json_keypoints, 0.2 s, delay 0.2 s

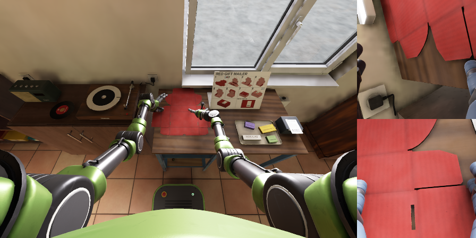R 735 -164 26, 75 2 -67, 0 -100 -4, 126, tips 0 -75 146, 12 74 147, -12 74 147. L 768 128 74, 68 -44 -59, -50 32 -81, 126, tips 0 73 146, 12 -74 147, -12 -74 147. Base. Head 0 58. Camera 104 0 900, 53 0 -85, 0 -100 0
{"right": {"points": [645.1, -166.0, 105.9, 734.8, -90.5, 28.6, 734.2, -236.5, 23.3], "thumb": [0.0, -74.9, 145.6], "index": [11.5, 73.7, 146.7], "middle": [-11.5, 73.9, 146.6]}, "left": {"points": [686.0, 180.3, 144.7, 731.4, 151.5, 14.9, 803.8, 104.7, 132.9], "thumb": [0.0, 73.1, 146.3], "index": [11.5, -74.1, 146.5], "middle": [-11.5, -74.1, 146.5]}, "base": [0.0, 0.0, 0.000], "head": [0.000, 1.011]}

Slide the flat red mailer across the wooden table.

{"right": {"points": [583.1, -162.3, 105.3, 672.9, -86.8, 28.0, 672.2, -232.8, 22.6], "thumb": [0.0, -74.8, 145.6], "index": [11.5, 73.6, 146.8], "middle": [-11.5, 73.6, 146.8]}, "left": {"points": [621.9, 177.1, 142.9, 667.1, 147.1, 13.3, 739.7, 101.4, 131.5], "thumb": [0.0, 77.4, 144.3]}, "base": [0.0, -0.1, 0.000]}
